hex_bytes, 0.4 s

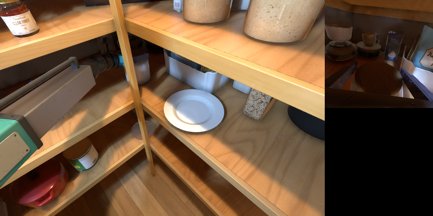R -166 417 844, 46 28 84, 88 0 -48, 128. Camera 565, -4 71 71, 100 6 0

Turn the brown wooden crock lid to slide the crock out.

7F28018018147FE7F661F
